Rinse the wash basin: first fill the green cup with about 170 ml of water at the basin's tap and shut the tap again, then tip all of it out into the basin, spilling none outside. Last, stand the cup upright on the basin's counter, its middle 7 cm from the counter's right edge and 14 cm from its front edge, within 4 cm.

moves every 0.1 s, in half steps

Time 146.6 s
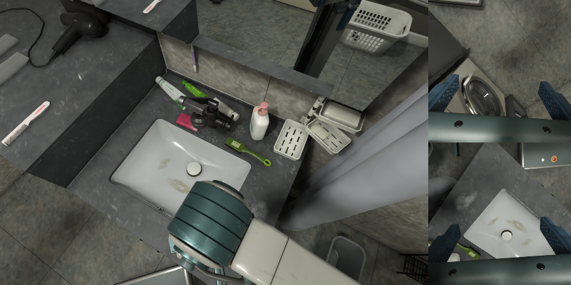C563 R498616256500600500404500473110e570590210 L297647244500600500404500474110e290534175

R501498497 L499498498
R501494497e500494500 L499494498
R499484498e499484498 L499484498e501486502
R499470496e499468498 L499470498e501472502
R499454496e498446494 L499454496e500458500
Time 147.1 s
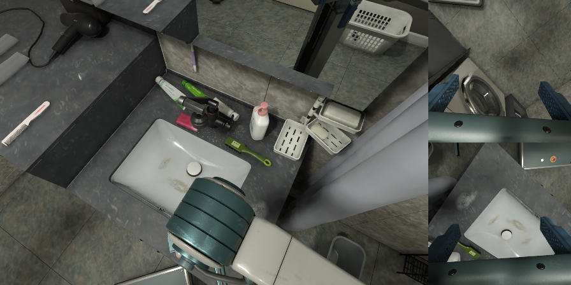C563 R498613256500600500404500473110e570587210 L297644244500600500404500474110e290532175

R500442496e495422483 L500442496e501448497
R500436496e493410477 L500438496e505446496
R499442496e496424484 L501442497e504448499
R499446498e498440494 L499448498e501450502
R500450500e501452502 L500450500e500452504
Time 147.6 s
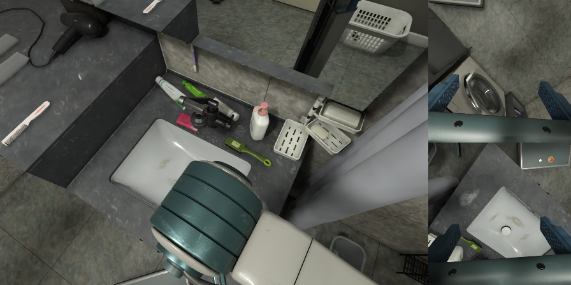C563 R498600256500600500404500473110e569571206 L298631244500600500404500474110e291520174

R502448499e499444498 L500448500e501450502
R499448498e499446496 L499448498e500450500
R500450496e501452502 L499450496e499452503
R500450494e501456504 L499450496e499452503
R499450496e501454502 L499450496e501452502
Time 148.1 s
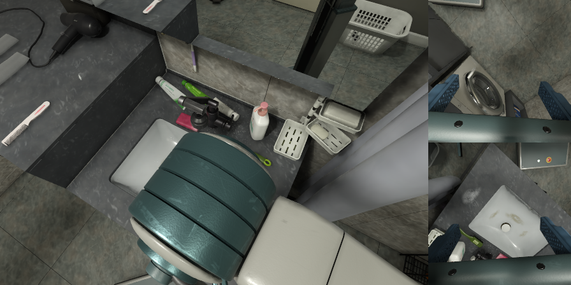C563 R498589256500600500404500473110e569560206 L297620244500600500404500474110e290509174

R499450498e500448500 L499450498e501450502
R499454498e502464510 L499454498e498452505
R501466497e508498529 L501466497e496458510
R501480497e506510526 L501480497
hold
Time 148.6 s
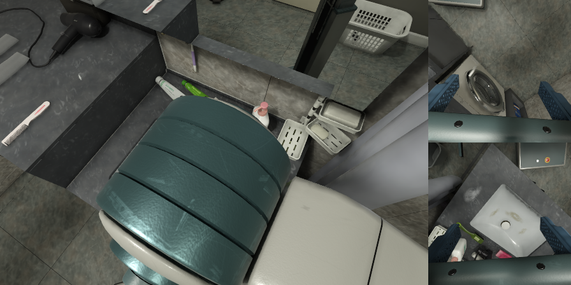C563 R498581256500600500404500473110e570555210 L298613244500600500404500474110e290500175

hold
hold
hold
hold
hold
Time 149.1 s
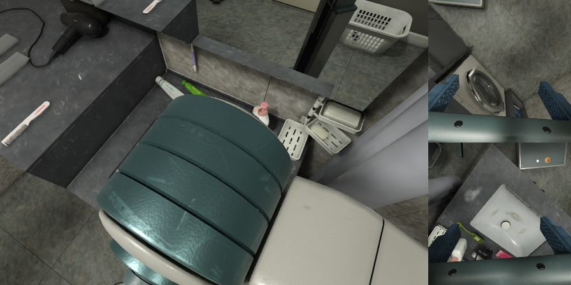C563 R498581256500600500404500473110e570555210 L298612244500600500404500474110e290499175

R497500499501500502500
R489506504500502504500
R477514507498502512500
R462522513497504519500
R445528518494506528500
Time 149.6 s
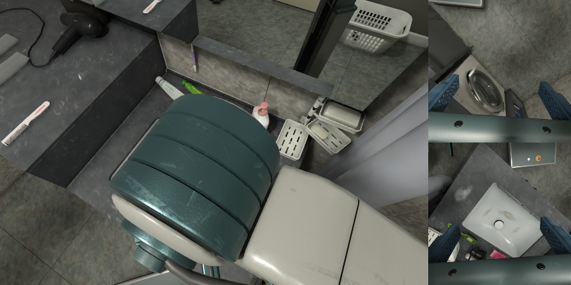C563 R495584258494600499404494475110e570557212 L297612244500600500404500474110e290499175

R432536525492510533500 L499498498
R418542527489512541500
R406544529486516546500
R398544530483522554500
R392542533478530558500e498572544
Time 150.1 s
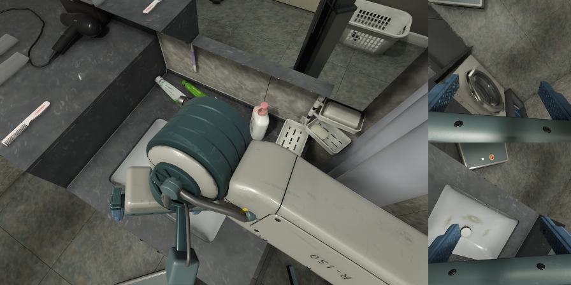C563 R474595265458590491410457490110e570563219 L297612244500600500404500474110e290499175

R387542535473536562500e497586536
R391538540468542565500e495572524
R397536544463548569500e494588522
R409532552459554568500e495594509 Le501500502
R425534560455560566500
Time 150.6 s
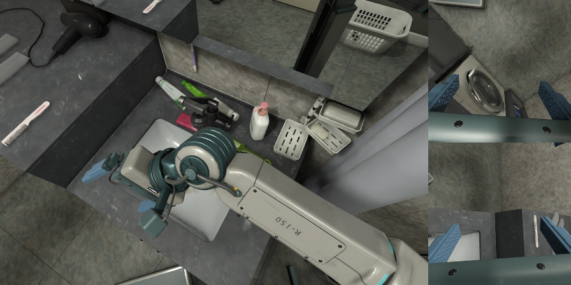C563 R451604275416554493447423534110e569583226 L297612244500600500404500474110e290500174

R443538568451566565500
R465548573447570562500
R490558577446574558500
R515570576446576554500
R538584569447578550500
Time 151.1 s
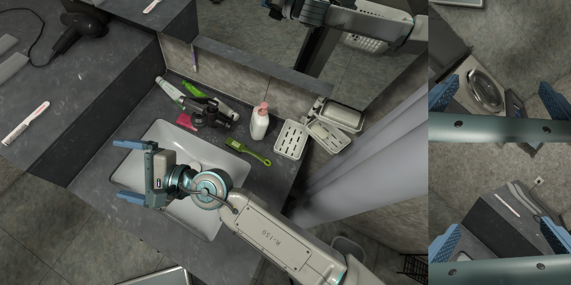C563 R446617293406516530514437577110e567605219 L297612244500600500404500474110e290499175

R558596558446578543500
R575606547449576538500
R587612534453574534500
R594612518457570528500
R596608502462564524500
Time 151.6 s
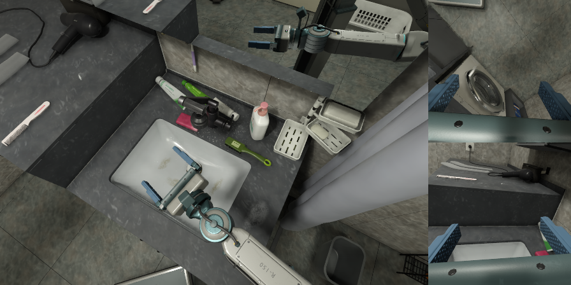C563 R463642302433512574571478567110e565619202 L297612244500600500404500474110e290499175

R592600489466558518500
R587590480469552515500
R576576476474544510500
R563562475481536507500
R547544479487526505500
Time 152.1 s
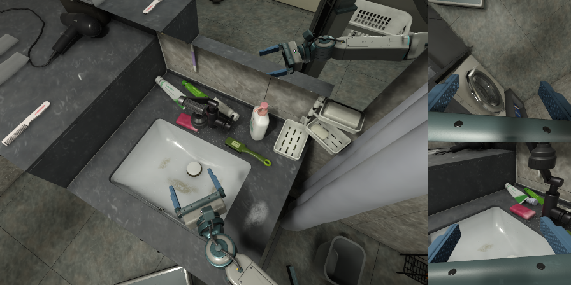C563 R481661298461523589592498540110e564622189 L297612244500600500404500474110e290499175

R530528484491518504500
R514512492
hold
R501498497
hold
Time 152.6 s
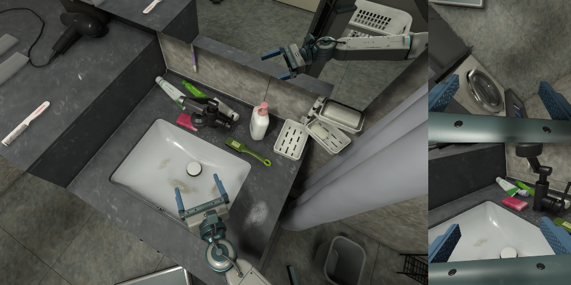C563 R484663297466526591594500535110e563622186 L297612244500600500404500474110e290499175

hold
hold
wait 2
R500494496
hold
hold
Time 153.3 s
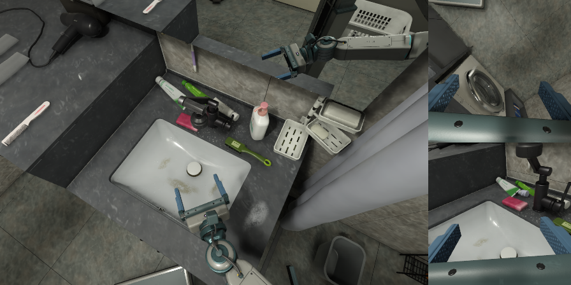C563 R484663296466526590594500535110e564621186 L297612244500600500404500474110e290499175

hold
R517500526502508499460
R534506553502518499460
R552510580502528499460
R560514594503532501500
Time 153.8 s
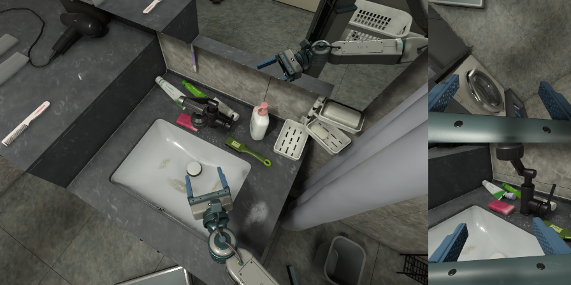C563 R490664307477525594597500524078e560628187 L297612244500600500404500474110e290499175

R565514603504536500460
R569514606504538500460
R569514606504538500460
R569516606504538500468
R565516607504536499500
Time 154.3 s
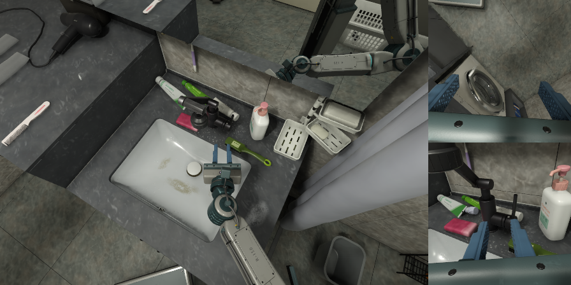C563 R505668332504522598600500495030e544649195 L297612244500600500404500474110e290499175

R559516608502534499500
R545518611502522499500
R530520611
R520518602
R516516588
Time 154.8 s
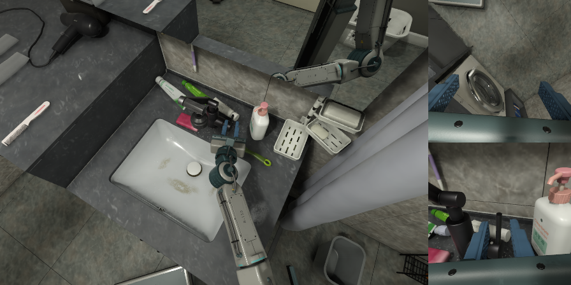C563 R513673357516521596599500483028e527661214 L297612244500600500404500474110e290499175

R513512570
R510508552
R511504528
R515500505
R518498491
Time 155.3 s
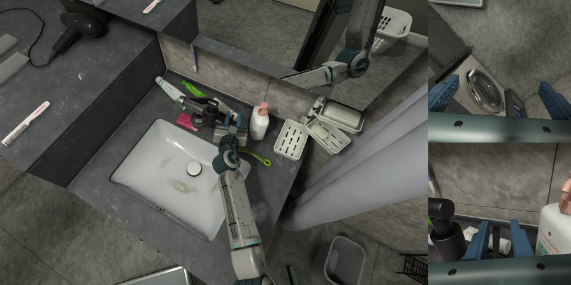C563 R516675366516521596599500483028e522661223 L297612244500600500404500474110e290499174

R520498485
R519496488
R517496489
hold
hold
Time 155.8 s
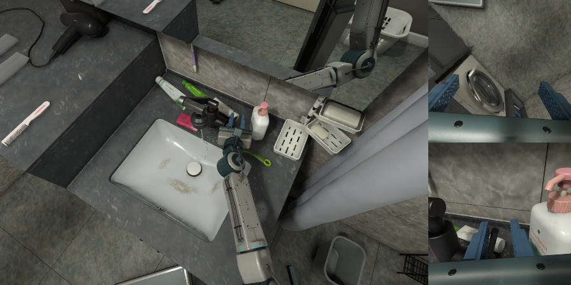C563 R519675364516521596599500483028e526660221 L297612244500600500404500474110e290499174

hold
hold
R503498497
hold
hold
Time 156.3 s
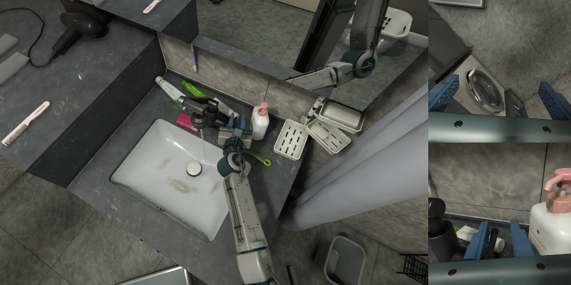C563 R519675363516521596599500483028e526660221 L297612244500600500404500474110e290499175

hold
hold
R494498502
R487498505
R486496502
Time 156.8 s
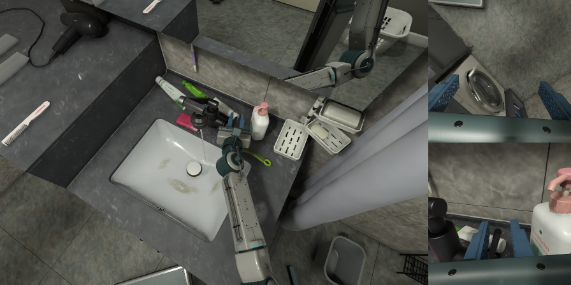C563 R518675364516521596599499483028e525660222 L298612244500600500404500474110e290499175

R489494489
R489488463
R491486439
R494482416
R502486402501502502540
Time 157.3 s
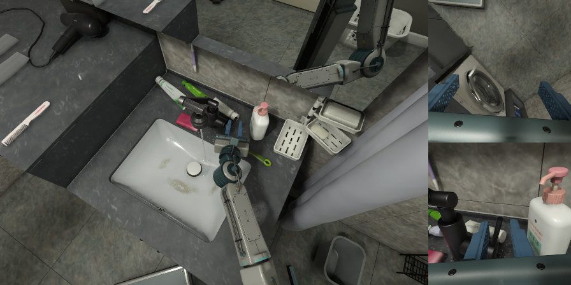C563 R516673353517521596599499483028e529659214 L297612244500600500404500474110e290500174

R523496398503508501540
R546510400504512499540
R564520407504516499540
R574528412504516499540
R578530415504516499540
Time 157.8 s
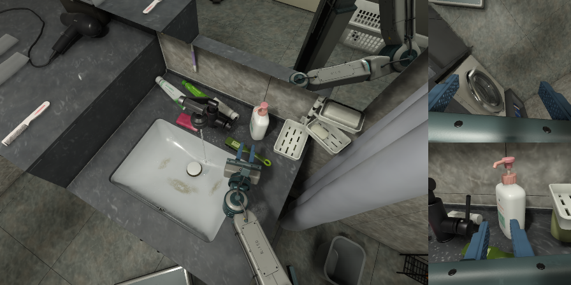C563 R528677331526519595596500473030e544650198 L297612244500600500404500474110e290499175

R581530418506516498540
R586530424506516498540
R592532435504516499536
R592532445504516499500
R589530458504516499500
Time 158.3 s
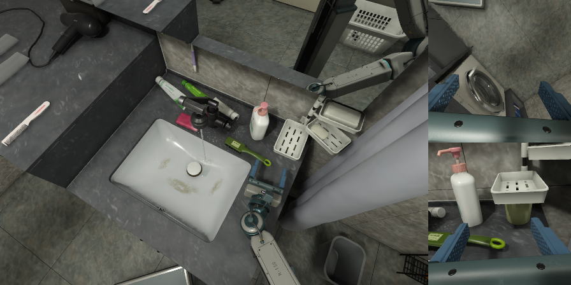C563 R548685316538515591593500462095e553639189 L297612244500600500404500474110e290499175

R579528466504514499500
R564522472502510499500
R539514480502506499500
hold
R505498496
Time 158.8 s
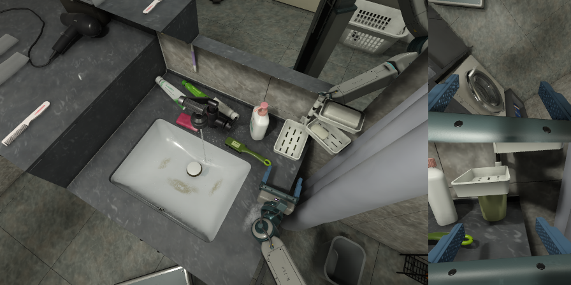C563 R559689312543514589590500457098e555636187 L298612244500600500404500474110e290499175

hold
hold
R514502524
R530506553
R541512580
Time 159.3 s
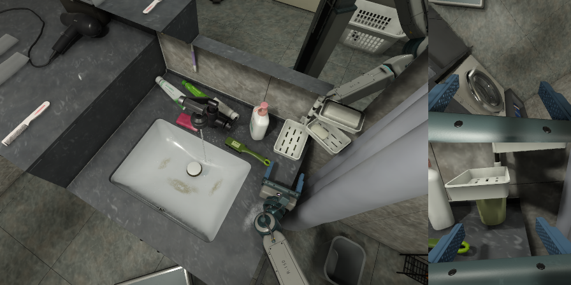C563 R562690318543513589590500457098e554638190 L297612244500600500404500474110e290499175

R545514596
R540516605498502501500
R530514606
R522512597
R517508584
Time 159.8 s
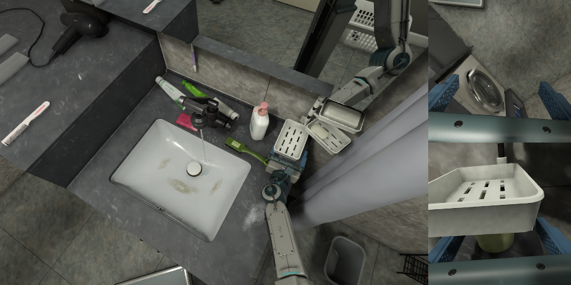C563 R570694341544514589590499456098e543649207 L298612244500600500404500474110e290499175

R515504563
R512502547
R509500527
hold
hold
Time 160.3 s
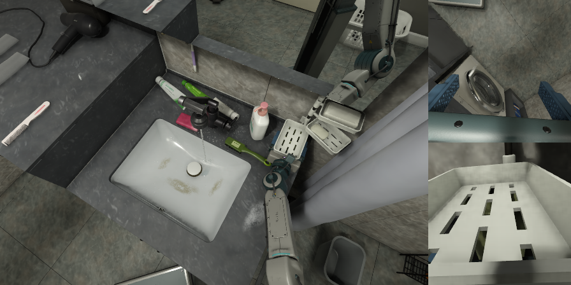C563 R572695350544514589590500456098e537652218 L298612244500600500404500474110e290499174

R501496497500500500460
R499496498500500500460
R499496498500500500460
hold
R499496498500500500463
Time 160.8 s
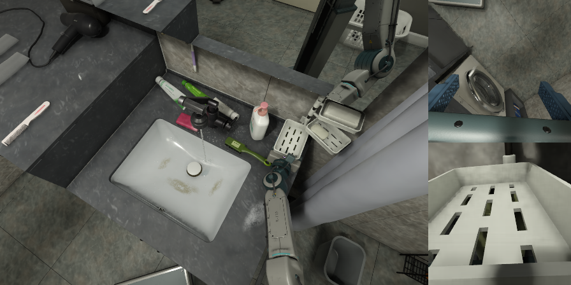C563 R572695350544514589590500456068e537652218 L297612244500600500404500474110e290499175

hold
hold
hold
hold
hold
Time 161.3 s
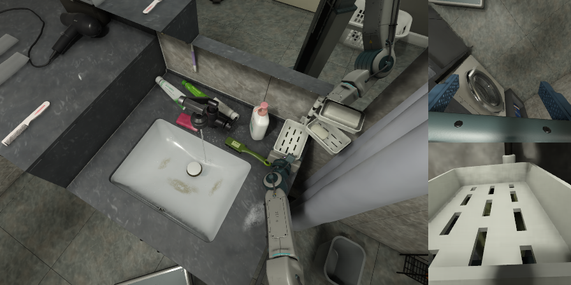C563 R572695350544514589590500456068e537652218 L298612244500600500404500474110e290499175

hold
R496494480
R492494460
R490494437
R486496424
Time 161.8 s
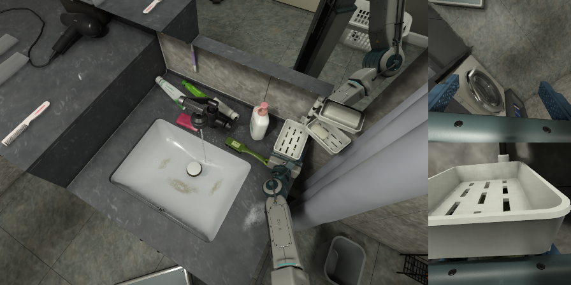C563 R571694342544515589590499456068e540651212 L298612244500600500404500474110e290499175

R480496409
R470496400
R457496394
R447496396502500499500
R436496401
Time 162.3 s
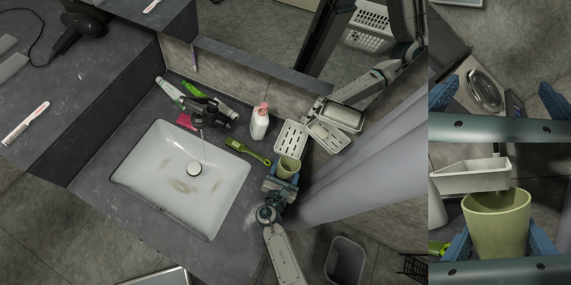C563 R563694320544514589590499456068e549644194 L298612244500600500404500474110e290499175

R429494410502498499500
R416492437495490498500
R405490467489480494500
R394488500484470492500
R389488519483466490500
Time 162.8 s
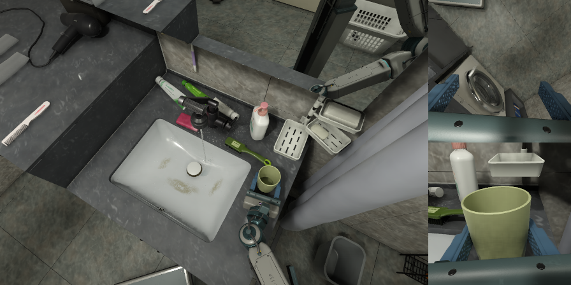C563 R542693310533520592595493468068e550642183 L297612244500600500404500474110e290499175

R389492534481464490500
R390498542481464490500
R395508551481464490500
R402516557481464490500
R408522561481464490500
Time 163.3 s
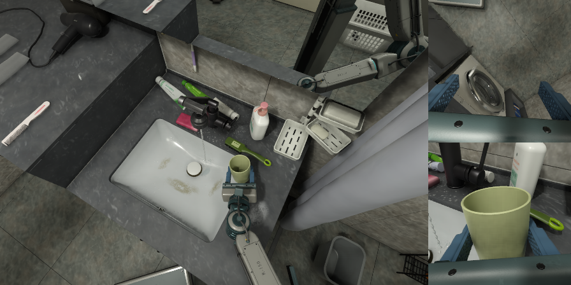C563 R519695321509532594598483496068e544650187 L297612244500600500404500474110e290499175

R414522559481466490500
R424518552484470493500
R437514541489476494500
R460506525494484496500
hold
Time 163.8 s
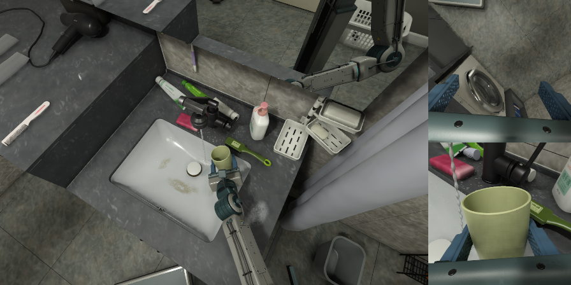C563 R505699331494541591596478516068e534659195 L297612244500600500404500474110e290499175

hold
hold
hold
R469512525
R438524549498500501500
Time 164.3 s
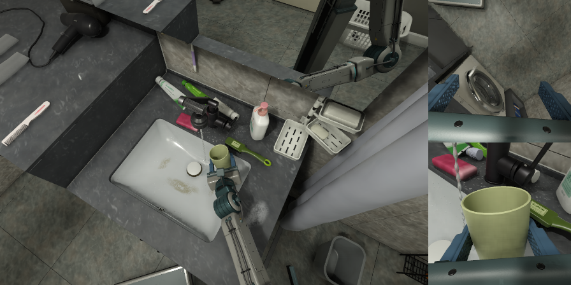C563 R502700333493541591596478517068e532660197 L298612244500600500404500474110e290499175

R412524559
R408514550
R434504529
hold
hold
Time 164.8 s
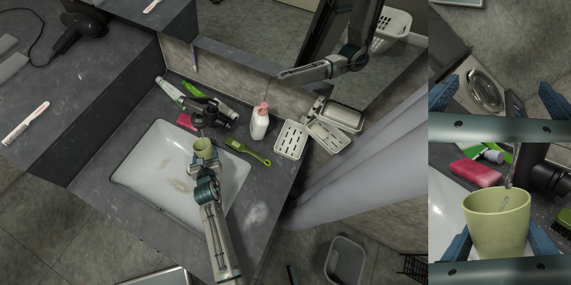C563 R487703342493542590596478517068e513670204 L297613244500600500404500474110e290499175

hold
hold
R500498500
hold
R498498501
